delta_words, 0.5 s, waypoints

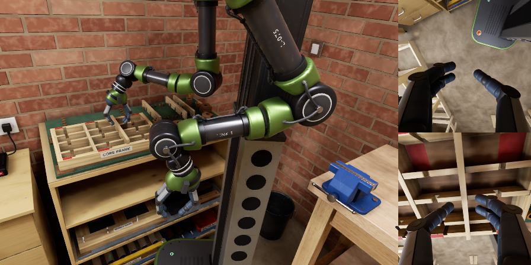R -329 550 1033, 0 100 0, 85 0 52, 38, tips 0 -28 145, 12 27 147, -12 27 147. L -35 543 509, -20 98 -4, 96 21 17, 32, tips 0 25 145, 12 -24 146, -12 -24 146. Base. Camera 1513, 3 49 87, 100 -7 0

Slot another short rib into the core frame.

R down 26 tipleft 1 close 19t500509500i500490500m500490500 L right 0 tipaway 0 open 1t500500500i500499500m500499500 B500500500
